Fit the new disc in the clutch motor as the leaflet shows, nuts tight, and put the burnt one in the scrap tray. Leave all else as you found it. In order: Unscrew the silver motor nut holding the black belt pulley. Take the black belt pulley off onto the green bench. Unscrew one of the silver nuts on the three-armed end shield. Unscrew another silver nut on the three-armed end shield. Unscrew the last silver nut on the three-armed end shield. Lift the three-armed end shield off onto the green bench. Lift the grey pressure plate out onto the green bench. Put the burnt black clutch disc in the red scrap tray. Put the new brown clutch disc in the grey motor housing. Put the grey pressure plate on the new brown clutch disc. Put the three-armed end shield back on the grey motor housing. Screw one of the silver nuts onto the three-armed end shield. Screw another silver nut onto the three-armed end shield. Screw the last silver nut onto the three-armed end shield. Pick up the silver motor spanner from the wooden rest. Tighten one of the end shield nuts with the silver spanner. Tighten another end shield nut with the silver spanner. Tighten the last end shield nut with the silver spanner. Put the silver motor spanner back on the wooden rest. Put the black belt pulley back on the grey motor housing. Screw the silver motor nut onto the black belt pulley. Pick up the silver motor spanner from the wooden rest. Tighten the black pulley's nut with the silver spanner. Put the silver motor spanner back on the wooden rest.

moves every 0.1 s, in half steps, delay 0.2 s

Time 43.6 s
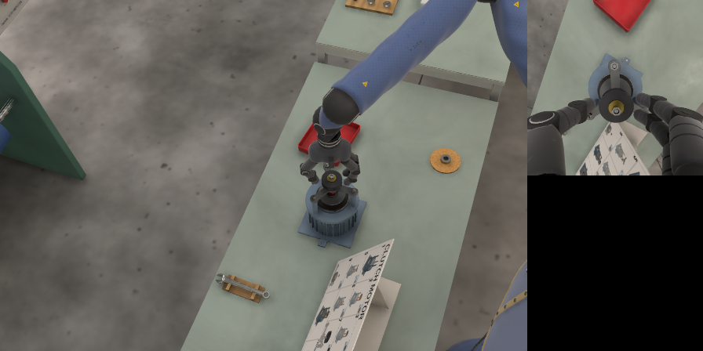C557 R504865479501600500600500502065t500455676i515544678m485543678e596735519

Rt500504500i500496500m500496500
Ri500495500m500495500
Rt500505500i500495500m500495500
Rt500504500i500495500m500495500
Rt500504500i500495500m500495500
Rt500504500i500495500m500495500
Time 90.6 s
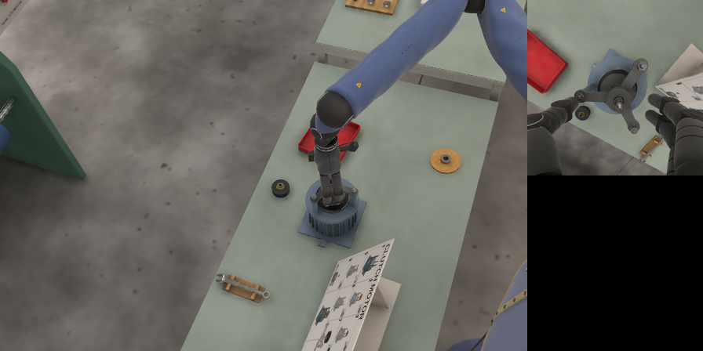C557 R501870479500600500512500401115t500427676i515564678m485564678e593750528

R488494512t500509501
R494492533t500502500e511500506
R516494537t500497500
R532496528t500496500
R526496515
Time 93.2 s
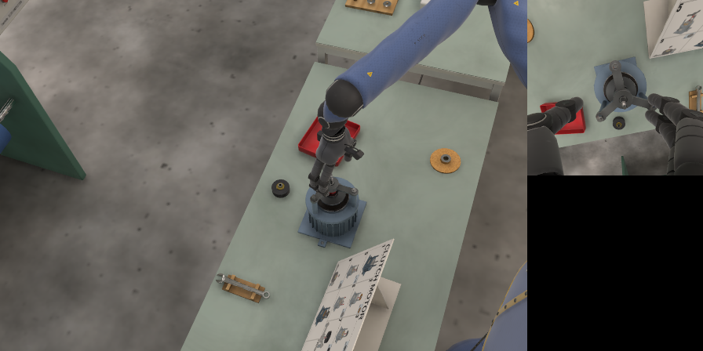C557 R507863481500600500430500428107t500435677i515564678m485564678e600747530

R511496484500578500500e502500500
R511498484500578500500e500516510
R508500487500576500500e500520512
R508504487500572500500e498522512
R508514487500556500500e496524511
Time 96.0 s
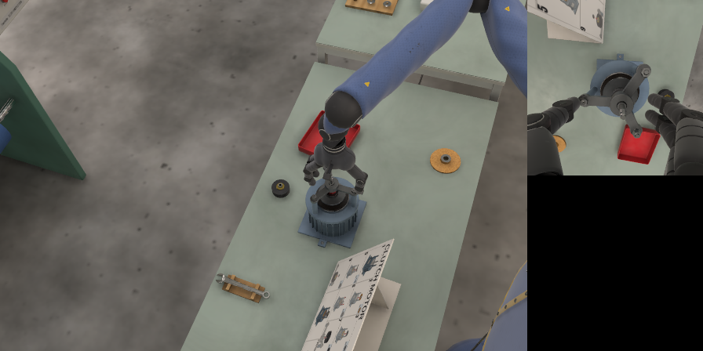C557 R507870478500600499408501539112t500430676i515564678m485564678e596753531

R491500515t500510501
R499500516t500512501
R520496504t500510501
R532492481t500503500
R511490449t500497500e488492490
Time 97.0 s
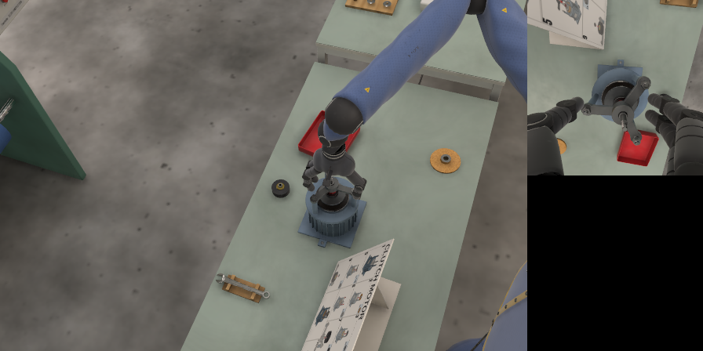C557 R504870472500600500408500539106t500435677i515564678m485564678e592752528

R520496512
R521496506
R521498508
R518500513t500497499
R511502518
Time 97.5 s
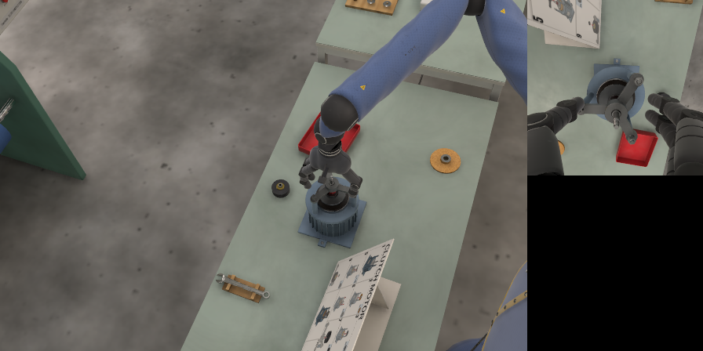C557 R504870475500600499409500540106t500436677i515564678m485564678e594753530

R503502519t500502500
R493500515t500505501
R488500512t500506501
R491500515t500508501e502500500
R499500516t500510501
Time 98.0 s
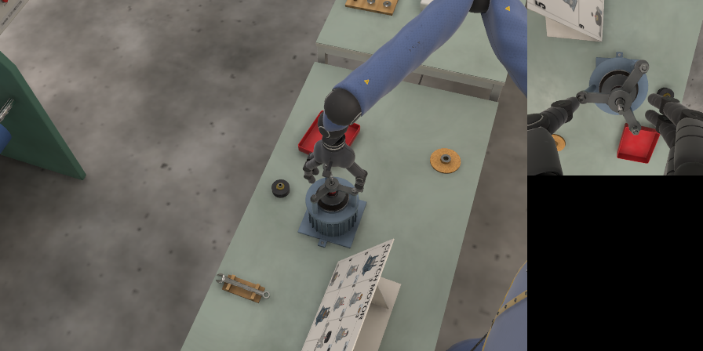C557 R506870480501600499408501539113t500428676i515564678m485564678e596754532

R518496501t500509501
R532492481t500504501
R513490450t500498500
R480494429e454494474
R457500454t500497500
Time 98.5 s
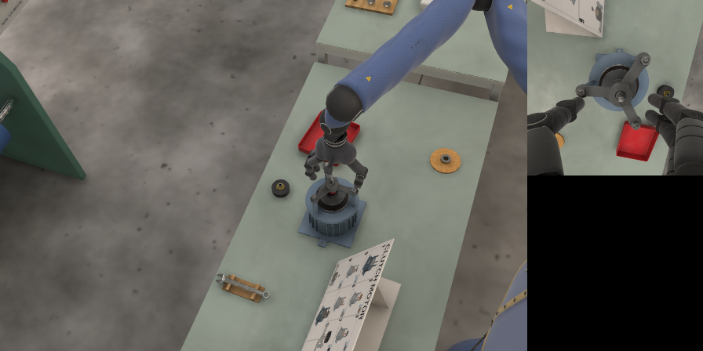C557 R509870482500600500408500539104t500438677i515564678m485564678e599753533

R459504493
R485504518
R508500522
R518496511
R521498506
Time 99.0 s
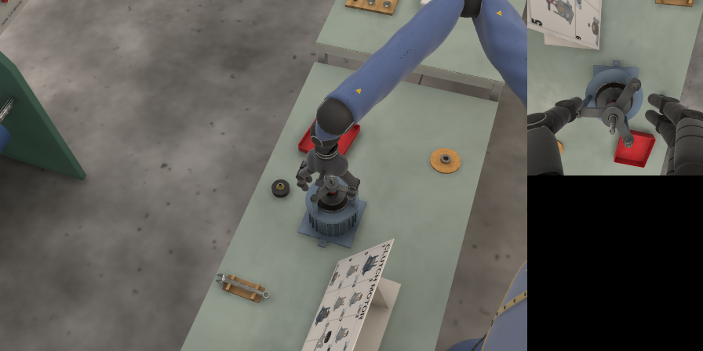C557 R502871475501600500408501539107t500434677i515564678m485564678e591753528

R521500508
R518502513t500498499
R511502518
R503500519t500503500
R493500515t500505501
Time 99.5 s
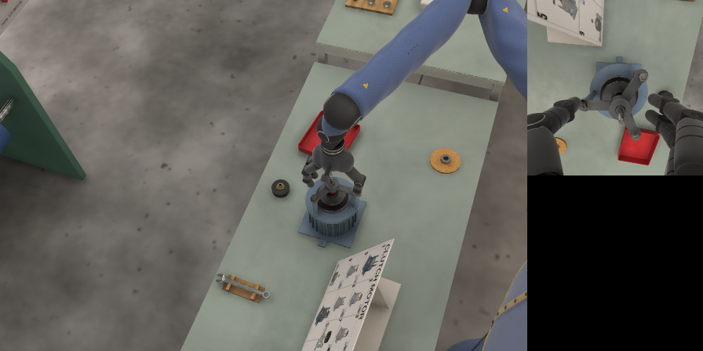C557 R506870477500600499408501540111t500431676i515564678m485564678e595754531

R486498510t500507501e496498497
R489498514t500508501
R499498516t500511502
R520498504t500510501
R535492484t500504501
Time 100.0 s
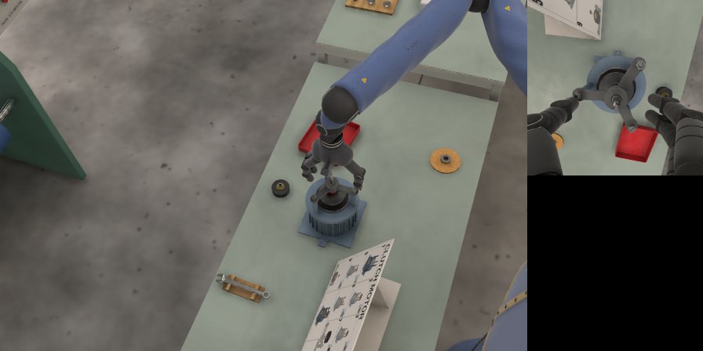C557 R505870482501600499408501539112t500429676i515564678m485564678e596753531

R529490464t500498500
R512494453t500496500e489496492
R500498465
R499498486
hold
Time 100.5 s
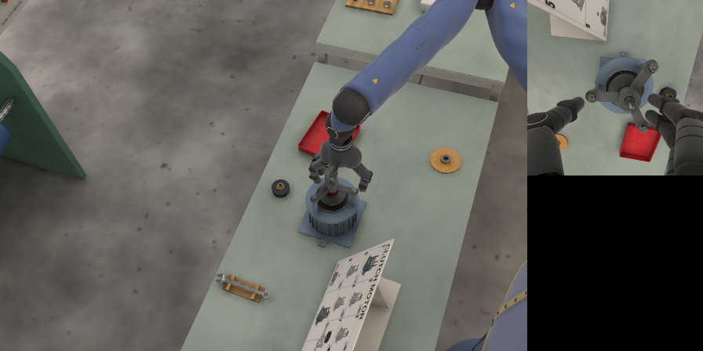C557 R511869477500600500408500539106t500436677i515564678m485564678e599752532

hold
hold
R483498481
R467498470
R456502484
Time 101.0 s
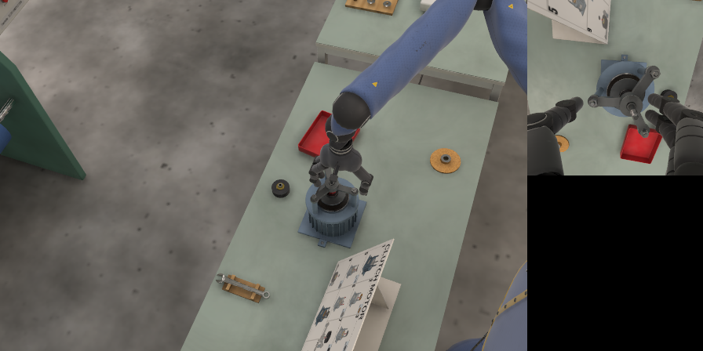C557 R511870476500600500408500539107t500435677i515564678m485564678e598752532

R460504507
R483502517e496504499
R507498518
R519496509
R523498506
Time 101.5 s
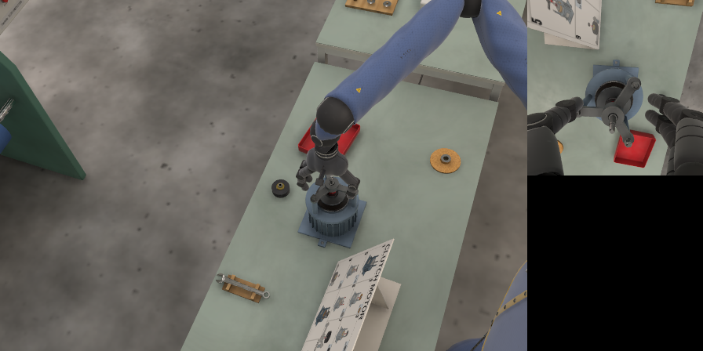C557 R502871475501600500408501539107t500435677i515564678m485564678e591753528

R523498510t500497499
R520500516t500496499
R513502521
R503502519
R492502513t500505501
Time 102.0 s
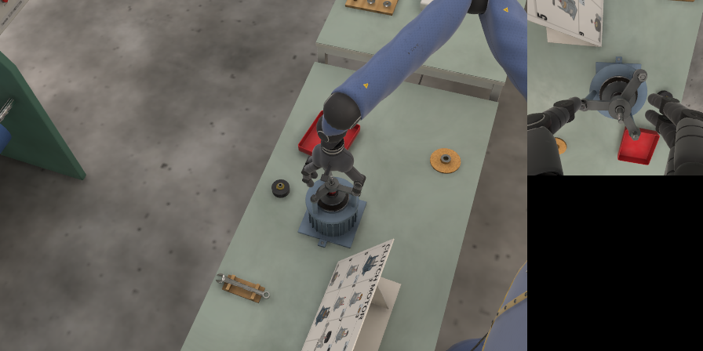C557 R506870477500600499409501540111t500431676i515564678m485564678e595753531

R486500510t500506501
R492500513t500508501
R501500516t500511502
R520496504t500511502e521498510
R532492481t500505501e519492505
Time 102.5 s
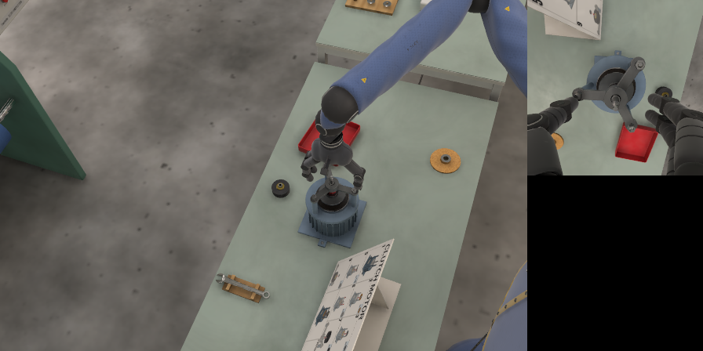C557 R505870482501600499408501539113t500428676i515564678m485564678e596754531

R511490447t500499500e489494492
R480494429t500496499e454500475
R459500454e450504475
R458506495e470510487
R483504517
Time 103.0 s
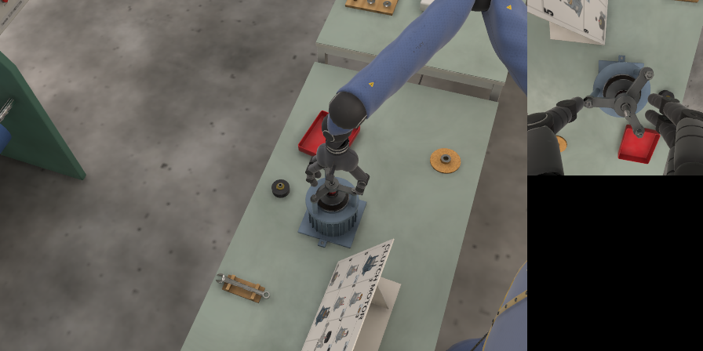C557 R507869474500600500408500539106t500436677i515564678m485564678e595752529

R509498520
R519494509
R523498506
R521500508
R518502513t500497500
